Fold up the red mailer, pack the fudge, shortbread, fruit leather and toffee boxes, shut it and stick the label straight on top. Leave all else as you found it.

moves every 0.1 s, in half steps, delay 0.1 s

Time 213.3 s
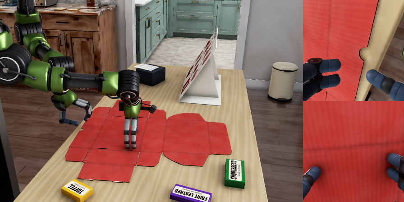C524 R482646497500600499491499400100t500441645i512558646m488558646e398569467 L432645521554584499416554501033t500526629i512475630m488475630e367572588

R478516503
R463516504
R447516505
R439518506
R446522504
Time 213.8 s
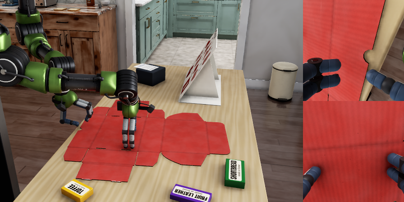C524 R479645498501600499492499400100t500441645i512558646m488558646e393571467 L433645520553585499415553501033t500526629i512475630m488475630e367572588

R457528502
R470528500
hold
hold
hold
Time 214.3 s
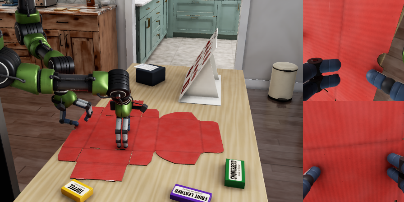C524 R475645498502600499492499400100t500441645i512558646m488558646e390571467 L433645521553585499415553501033t500526629i512475630m488475630e367572588

hold
R477520498
R477512498
R477510500
R480510503
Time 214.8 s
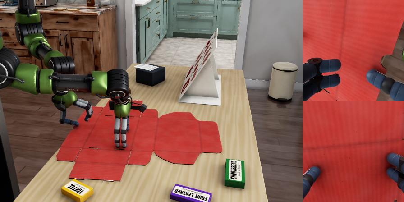C524 R474645498501600499492499400100t500441645i512558646m488558646e389572467 L433645521553585499415553501033t500526629i512475630m488475630e367572588

hold
hold
Rt500502500i500498500m500498500
Rt500503500
R492518499
R494526500m500498501
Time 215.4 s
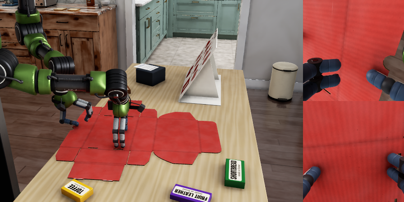C524 R473645499500600499492499400100t500441645i512558646m488558646e388572466 L433645520553585499415553501033t500526629i512475630m488475630e366572588

R496528499t500502501
hold
Rt500501501
Ri500498501m500498501
hold
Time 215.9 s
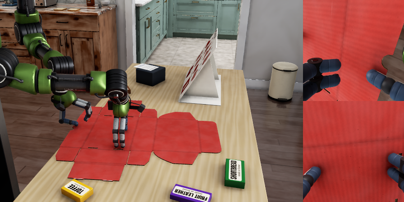C524 R473646499500600499492499400100t500442645i512559646m488559646e389572467 L432645521554584499416554501033t500526629i512475630m488475630e367572588

hold
L490500528
L475500557501498503500
L464500583
L463502586
L473512565
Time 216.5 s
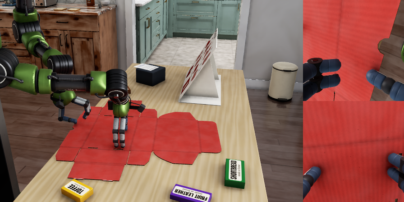C524 R473646499500600499492499400100t500442645i512559646m488559646e389572467 L429645527553585500415553501033t500526629i512475630m488475630e362570593

L487526536
L497536514
L503540503
L503530499
L504518499
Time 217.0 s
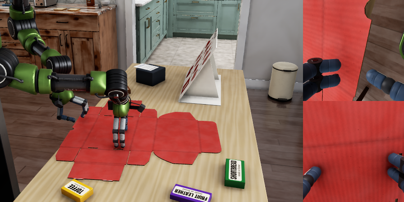C524 R473646499500600499492499400100t500442645i512559646m488559646e389572467 L425649535553585500415553500033t500526629i512475630m488475630e357568597

L513508498
L526504499
L535502498
L537498496
L531488496
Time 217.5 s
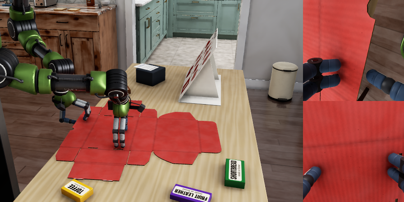C524 R473646499500600499492499400100t500442645i512559646m488559646e389572467 L429652535553585500415553501033t500526629i512475630m488475630e358569594

L520476497
L513468498
L513462498
L515460499499500496500t500499500
L522454497500500489500t500498500
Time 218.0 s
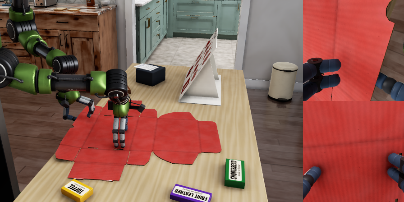C524 R473646499500600499492499400100t500442645i512559646m488559646e389572467 L432647535553585500415553501035t500528630i512475630m488475630e358570593

L532444492500500483500t500497499
L548434485500500481500t500495498
L565434479t500494498
L582444474499500491500t500493498
L594464470500498500500t500493498
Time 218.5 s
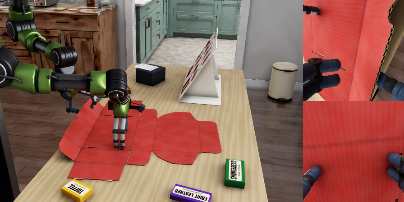C524 R473646499500600499491499400100t500442645i512559646m488559646e389572467 L439636534561579500421561501037t500529630i512475630m488475630e359570591

L601486468500498506500t500493498
L601510468500498517500
L596530470499500527500t500494498
L580540478499500532500
L561540484500500530500t500497499
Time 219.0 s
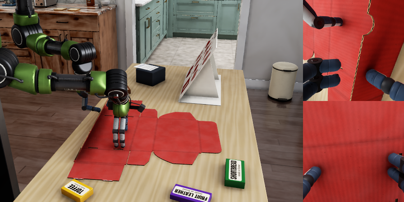C524 R473646499500600499491499400100t500442645i512559646m488559646e389572467 L456635528553585500415553501031t500524628i512475630m488475630e374574576

R494528498 L538528490
L526518492t500500502
Lt500502503
Lt500504505
Lt500505506
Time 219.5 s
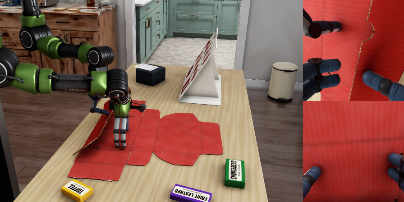C524 R474646499501600499491499400101t500442645i512560646m488559646e389572467 L461638527543590500410543501028t500520625i512475630m488475630e380574572

Lt500506506
Lt500507507
Lt500508507
Lt500509507
Lt500510507
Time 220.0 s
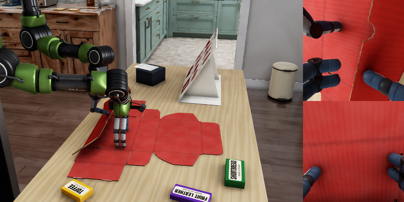C524 R474646499501600499491499400101t500442645i512560646m488559646e389572467 L461638527543590500410543501029t500521627i512475630m488475630e380574572

Lt500511507
Lt500511507
Lt500512507
Lt500513507
Lt500513507
Lt500513507
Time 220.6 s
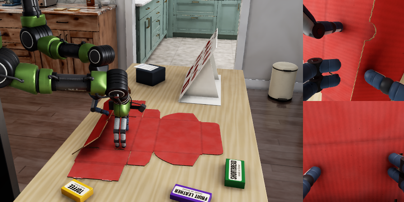C524 R474646499501600499491499400101t500442645i512560646m488559646e389572467 L461638527543590500410543501031t500524628i512475630m488475630e381574572

Lt500513507
Lt500513507
hold
Lt500513506
hold
L501514498
L482498504500498483500t500512505
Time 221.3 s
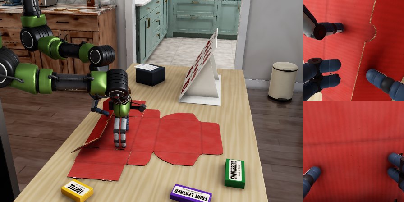C524 R474646499501600499491499400101t500441645i512559646m488559646e389572467 L462638527543590499410543501033t500526630i512475630m488475630e381574571

L460478511500498470500
L436466519500500464500
L419460524499500466500t500503501
L410462525501500475500t500499499
L413462524t500495498
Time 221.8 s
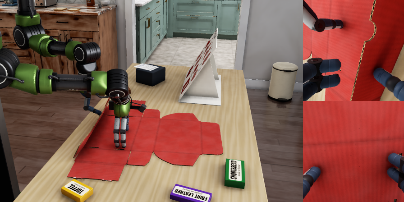C524 R474646499501600499491499400101t500441645i512559646m488559646e389572467 L454633529556583500417556500044t500537635i512475630m488475630e368573580

L433446516501500492500t500492496
L457432508t500491496
L480442503
hold
hold
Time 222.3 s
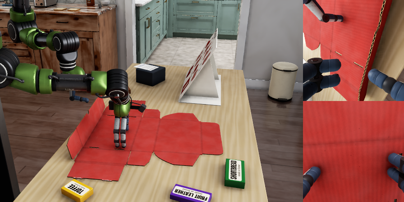C524 R474646499501600499491499400101t500441645i512559646m488559646e389572467 L441621532562578500422562500034t500527630i512475630m488475630e359570592

hold
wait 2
R488520498
R490514499
R504512501
R520512505
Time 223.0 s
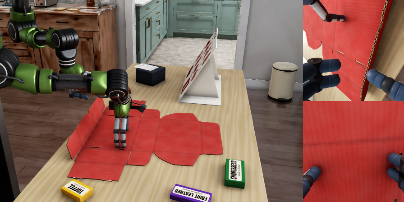C524 R474646499501600499491499400101t500441645i512559646m488558646e389572467 L441621532562579500421562501034t500526630i512475630m488475630e359570592

R536512506
R548512509
R552512508
R550512507
R537512505
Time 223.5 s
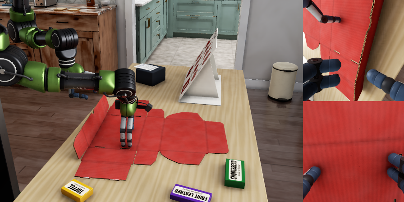C524 R480645500500600499492499400101t500441645i512559646m488559646e396570468 L441621532562578500422562500034t500526630i512475630m488475630e359570592

hold
hold
hold
R499520497
R496526499
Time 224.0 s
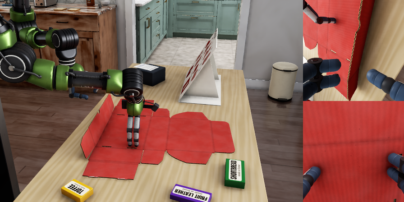C524 R484645501500600499492499400101t500441645i512559646m488558646e401568469 L441621532562579500421562501034t500526630i512475630m488475630e359570592

R496528499
hold
hold
R495528496
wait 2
L504488506497478509500t500504499i500496500m500496500
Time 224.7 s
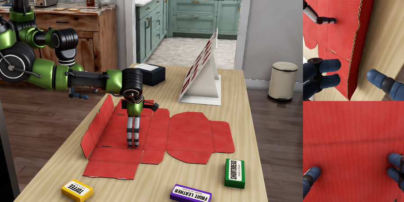C524 R484646501500600499492499400101t500441645i512559646m488559646e401568469 L441621532562578500422562500034t500526630i512475630m488475630e359570592

L506480513495456520500t500512507i500487508m500487508
L510482520491436526500t500512507
L510496525489428530500
L510510527485424531500
L509518529481424529500t500501501
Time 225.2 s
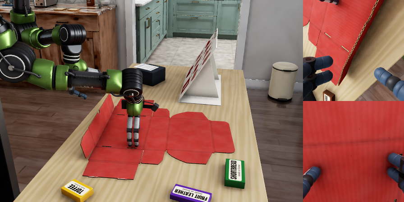C524 R484646501500600499492499400101t500441645i512559646m488559646e401568469 L442619536548586514419550471058t500538637i512463638m488463638e362571586

L509524533480424527500
L512526538476424525500
L512526545473424522500
L512524549472424520500
L507518547471424515500
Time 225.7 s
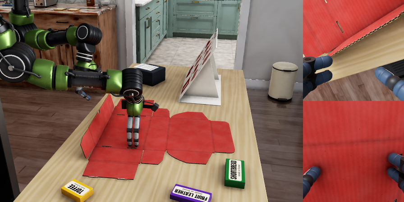C524 R484646501500600499492499400101t500441645i512559646m488559646e401568469 L443623543523596518439528426059t500539637i512463638m488463638e363572580

L503514539470424513500
L501514532469424508500
L504518529469424504500
L512530526468426501500
L520540522469430497500
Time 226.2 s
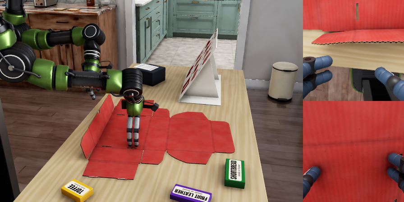C524 R484646501500600499492499400101t500441645i512559646m488559646e401568469 L443627551509600503489504401059t500539637i512463638m488463638e355571576

L518536515478450496500
L512522508488472498500
hold
hold
hold
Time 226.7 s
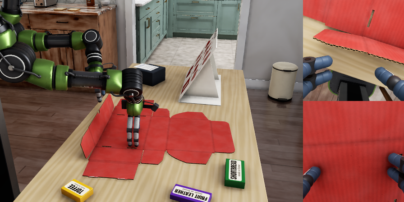C524 R484646501500600499492499400101t500441645i512559646m488559646e401568469 L445632553510599495511494401059t500539637i512463638m488463638e352570574

L511530498
L520558497
L530580498
L534580499503504499500
L539554503507518498500
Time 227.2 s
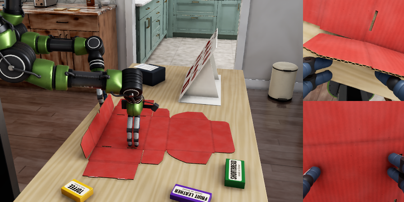C524 R484646501500600499492499400101t500441645i512559646m488559646e401568469 L448640552510599496511494401059t500539637i512463638m488463638e355571574

L541526504511536500500
L539506503513554498500
L535498502513568498500
L531496496513574498500
L529494489513578498500
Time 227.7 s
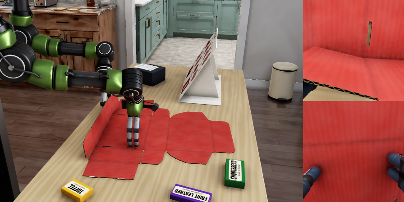C524 R484646501500600499492499400101t500441645i512559646m488559646e401568469 L454645553511599500481502402059t500539637i512463638m488463638e366573574

L528494480513580498500
L525492473513580498500
L519486458513580498500
L514480443511572498500
L504476429
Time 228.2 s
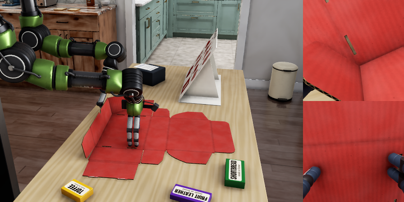C524 R484646501500600499492499400101t500441645i512559646m488559646e401568469 L459643549513599502434511426060t500539637i512462638m488463638e378574573

L493478419502514501500
L485482416497480501500
L480488420492454504500
L477494432490438503500t500499500
L477498445488434504500
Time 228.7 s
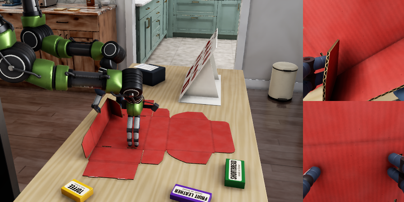C524 R484646501500600499492499400101t500441645i512559646m488559646e401568469 L457639534513599503434511426061t500539637i512462638m488461638e381574572

L483500464490450503500
hold
Lm500503500
L503500499498500499500m500506499
L509498510503520499500m500508499
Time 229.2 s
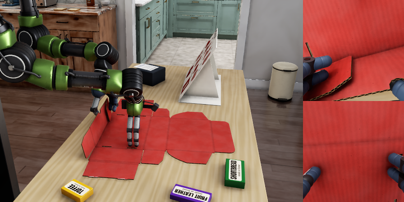C524 R484646501500600499493499400101t500441645i512559646m488559646e401568469 L454639528511599502453507412061t500538637i512462638m488457639e376574574

L517494525507542498500t500501499m500509499
L523490549510560497500t500501499
L527486567510566497500m500505500
L519472579506552494500
L510456580504534489500m500501500
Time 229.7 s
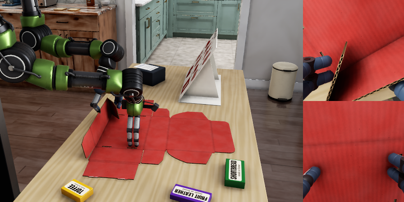C524 R484646501500600499493499400101t500441645i512559646m488559646e401568469 L457637536514599502429512431059t500540637i512462638m488466638e380574573

L497434563499510478500t500498500m500497500
L489422543495494473500m500496500
L488436521494490476500
hold
hold
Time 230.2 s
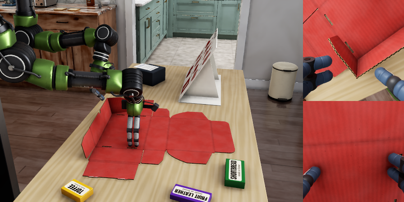C524 R484646501500600499493499400101t500441645i512559646m488559646e401568469 L456625546528596499427521435059t500539637i512462638m488463638e371573575

L502498501
hold
hold
L542492502499482508500t500496494i500504494m500504494
L581488506496466518500t500490492i500511492m500505493
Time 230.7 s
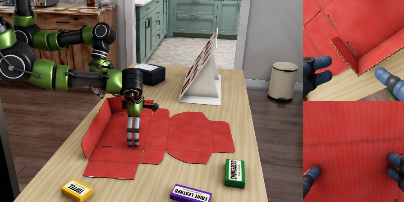C524 R484646501500600499493499400101t500441645i512559646m488559646e401568469 L456624546529596499428522434059t500538637i512462638m488463638e369573575

L617504510491450524500t500495494i500505494
L633530516488442528500t500496497i500504497m500504497
L634550523486440527500t500497499i500503499m500504499
L632556530482440526500i500502499m500501500
L628552539481440523500t500493498i500505499m500503499
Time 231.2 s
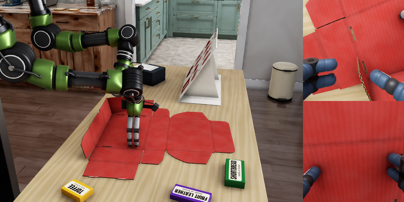C524 R484646501500600499493499400101t500441645i512559646m488559646e401568469 L478628549513599500453507412042t500530629i512471631m488470631e391573572

L626544545480442520500t500498500i500502500
L620538545481444519500t500501500i500501500m500502500
L610536542480448514500i500499500
L590544532483458511500t500502501
L568552524487468508500
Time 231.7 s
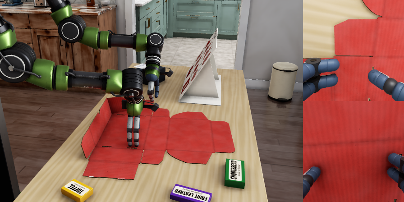C524 R484646501500600499493499400101t500441645i512559646m488559646e401568469 L503637557501599488492488401039t500528629i512473630m488472630e421563576

L541542515492480504500
hold
hold
hold
hold
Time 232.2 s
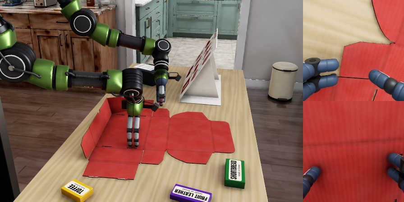C524 R484646501500600499493499400101t500441645i512559646m488559646e401568469 L509642559500599484501484401039t500529630i512473630m488472631e428559578

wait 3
L501502498
hold
hold
L501502498
hold
hold
L501520498499500502500
L501538498
L501546498
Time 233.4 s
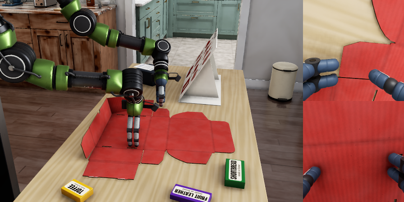C524 R484646501500600499493499400101t500441645i512559646m488559646e401568469 L508644559500599484501484401039t500529630i512473630m488472631e430558578

L503540499
L501526498
L500514494
L498508487
L497506478i500499501
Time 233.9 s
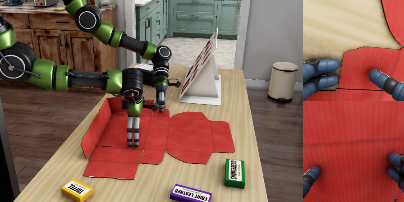C524 R484646501500600499493499400101t500441645i512559646m488559646e401568469 L509649559500599484501484401039t500529630i512473630m488473630e434555578

L497506480
hold
L497504490i500500501m500503501
L496500492i500501501m500505501
L496496492i500502501
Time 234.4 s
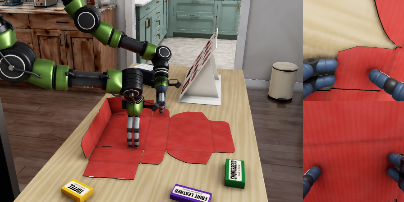C524 R484646501500600499493499400101t500442645i512560646m488559646e401568469 L509649557500599485501485401042t500529630i512471631m488469630e433556577

L496494492m500507501
L496490492i500503500m500508500
L496484492497500501500i500504499m500509499
L497476490484500503500i500505498m500510497
L498468489471500504500m500511497
